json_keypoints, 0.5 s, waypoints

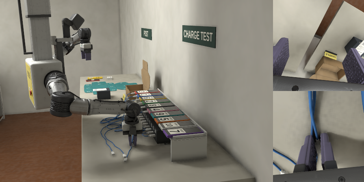R 303 -645 17, 0 0 -100, 94 -33 0, 12. L 330 207 347, 0 0 -100, 0 100 0, 94. Base. Camera -262 -1971 613, 40 89 -23, 91 -42 -3
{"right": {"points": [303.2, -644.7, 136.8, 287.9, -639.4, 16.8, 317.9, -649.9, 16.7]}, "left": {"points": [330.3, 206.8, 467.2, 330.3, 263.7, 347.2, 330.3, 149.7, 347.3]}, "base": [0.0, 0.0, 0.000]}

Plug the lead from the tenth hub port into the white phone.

{"right": {"points": [300.0, -672.4, 207.2, 290.1, -674.8, 87.2, 309.7, -670.5, 87.1]}, "left": {"points": [330.3, 206.8, 467.3, 330.2, 263.7, 347.2, 330.3, 149.7, 347.3]}}
